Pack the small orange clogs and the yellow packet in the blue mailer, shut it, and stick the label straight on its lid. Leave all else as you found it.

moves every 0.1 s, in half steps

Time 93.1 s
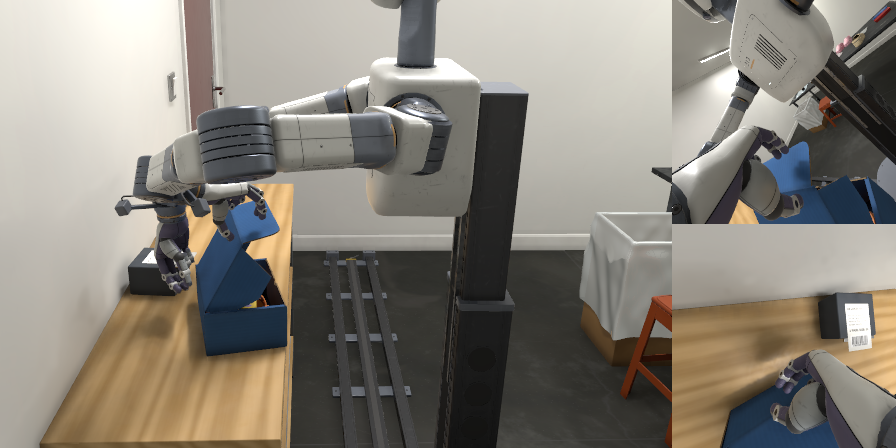C520 R424650564548578459448563558021t515529624i524564625m506565625r490540566l478539559e454585643 L459612557524588542427545448059t515490624i523417625m506417626r490460566l479461559e470550466

R505506488 L503500505
hold
hold
hold
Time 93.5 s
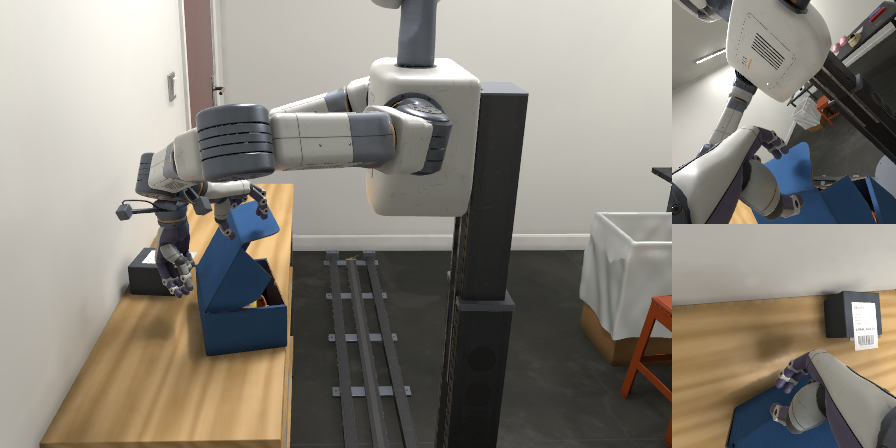C520 R425651563548578459447563557021t515529624i524564625m506565625r490540566l478539559e454586642 L459612557523588541426544448059t515490624i523417625m506417626r490460566l479461559e469550466

R503510497503494500500 L500500500501500506500e500488503
R508522494506486499500e497498482 L499500502501502511500e503486500
R515530489508480499500 L500502503502502517500
R516530487510478500500 L502504501502504520500
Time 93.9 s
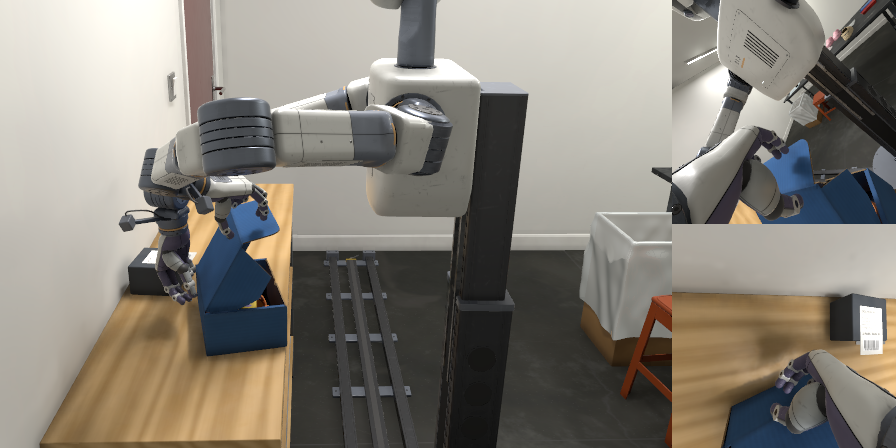C520 R427655562552579467442561554021t515529624i524564625m506565625r490540566l478539559e453586639 L459612558516589542422538449059t515490624i523417625m506417626r490460566l479461559e470548466

R514532486510478500500 L503504503502506523500
R513530487510478500500 L503506505501508527500
R509524492507482501500 L505512509504510532500
R505514497504490501500 L510518510505514535500
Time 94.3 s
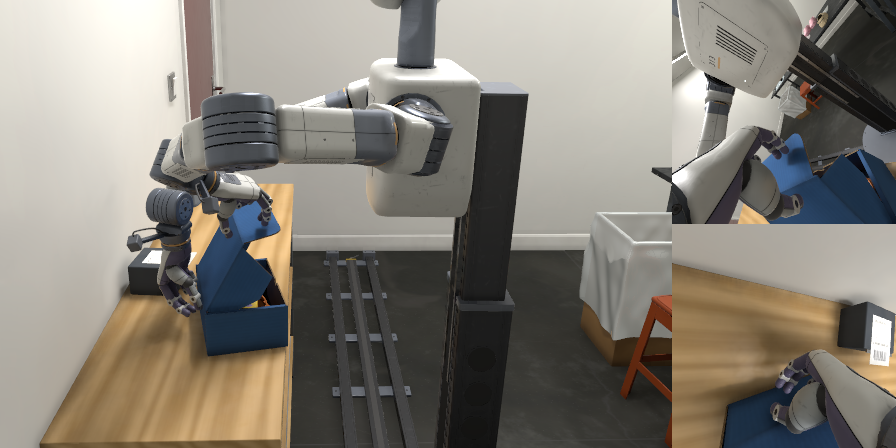C520 R429661560555581479435557549020t515529624i524564625m506565625r490540566l478539559e453587632 L459614559501590543413522455059t515490624i523417625m506417626r490460566l479461559e471546465

R504506498503496500500 L517524511505518535500
L519528511503520534500
L519532511503522534500
L515532507503522534500i501500500
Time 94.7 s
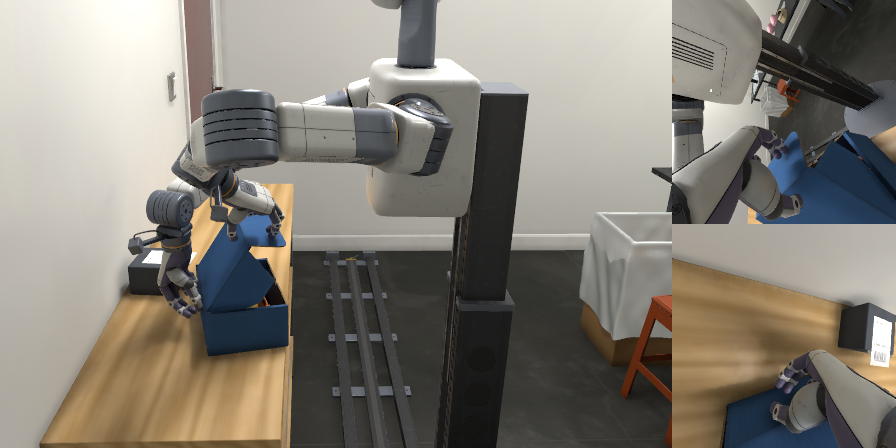C520 R430661560556581480434557549019t516530624i524564625m506565625r490540566l478539559e454588631 L462620561486587547405501469059t515490624i523416625m506417626r490460566l479461559e471545465

Rt499498500 L509532505505522535500
L503530503506520536500
L497528500508520535500i501502500
L494530501506520534500e499496502
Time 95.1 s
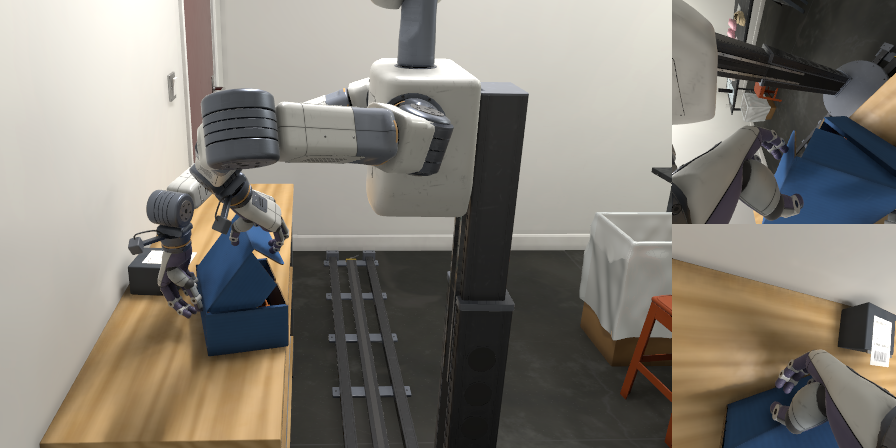C520 R430661560556581480434557549019t516530624i524564625m506565625r490540566l478539559e454588631 L462625562472580554404479482060t515490624i524415625m506417626r490460566l479461559e471545465

Rt498497501 L499540502506520531500e494502508
L506550505505520528500i501503500
L512554507505520519500i500504500
L515554507506518515500
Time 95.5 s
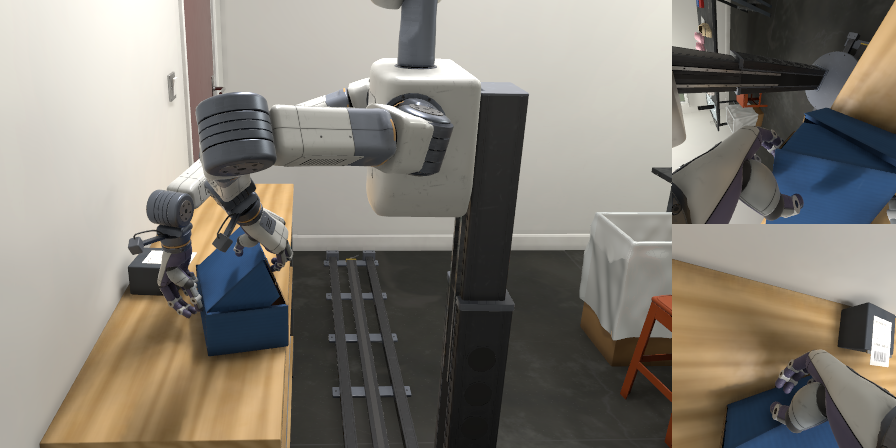C520 R430661560555581480434557549019t516530624i524564625m506565625r490540566l478539559e454588631 L464634564468572561407464494059t515490624i523415625m506417626r490460566l479461559e469547467

L512550507506518515500i500504501
Rt498496500 L511542506507520519500e492530506
Rt497496500 L512534505508524525500t500499500i501503500e501538493
L512528505508524525500e506542487
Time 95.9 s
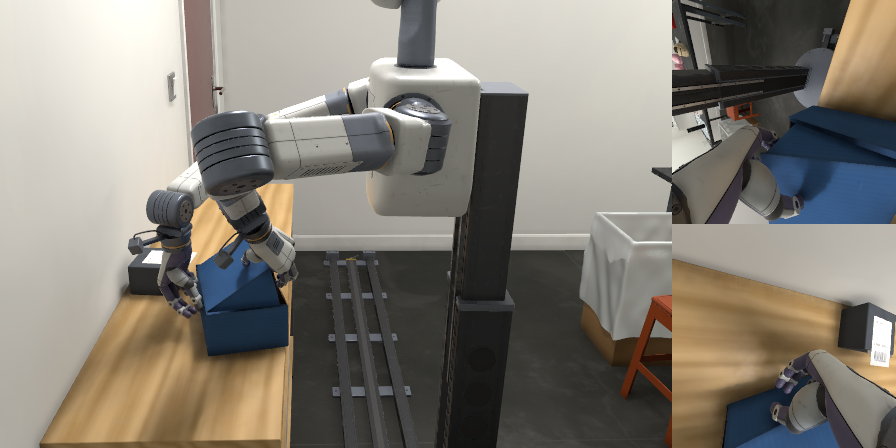C520 R430661560556581480434557549020t515529624i524564625m506565625r490540566l478539559e454588631 L467642565468564570413451505060t515492624i523417626m506417626r490460566l479461559e468554467

L511520506508514515500t500498500e507538488
L508510509509500502500t500497500i501503500e509532486
R500500500 L507502511507486488500
Rt499497501 L507500511505476478500t500496500
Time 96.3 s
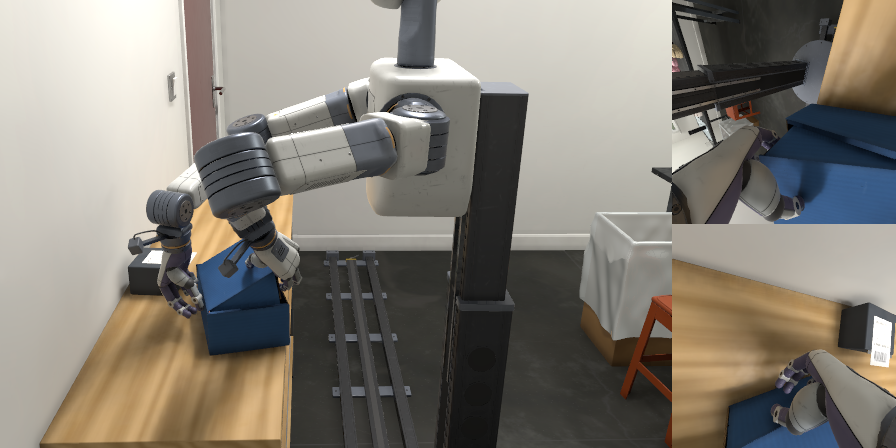C520 R430661560556581480434557549022t514528624i524564625m506565625r490540566l478539559e454588631 L468644567467561572413451501061t515493624i524417625m506417626r490460566l479461559e470560464

L511510512502474476500t500495500
Rt500498501 L514522511499478476500t500494500
L515536510497484479500t501494500i499503500m500502499
Rt501500500 L515544507496490483500t502491500i499502500m500504499r500499498l500500498
